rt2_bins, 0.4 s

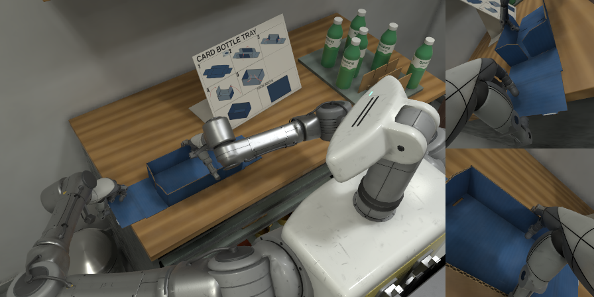R 619 -6 48, -14 0 -99, 99 -3 -14, 104, tips 6 -33 121, 28 150 109, 7 108 136, -18 149 111. L 647 289 19, 2 -10 -99, -35 93 -10, 25, tips 15 -22 122, 17 -79 123, 7 -47 80, -11 -43 71. Base. Camera -124 428 1115, 54 -38 -75, -56 -83 1

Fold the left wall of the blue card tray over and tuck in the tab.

0 128 128 128 128 128 128 0 128 128 128 128 128 128 128 128 128 128 128 128 128 128 126 128 128 128 193 128 128 128 128 128 128 128 128 128 128 128 128 128 128 128
